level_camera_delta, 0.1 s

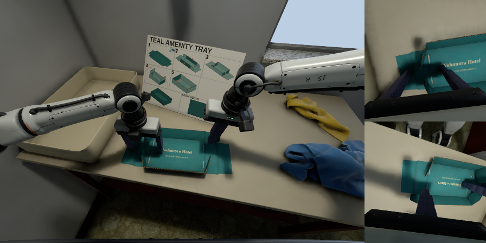R 105 451 290, -18 98 1, -98 -19 10, 0. L -137 506 283, 0 100 0, 99 0 -10, 100. Base. Head 0 50. Camera 520, 0 77 64, 100 0 0

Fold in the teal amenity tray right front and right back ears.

R519502548499500490500 L500507500500500500501 B500500500
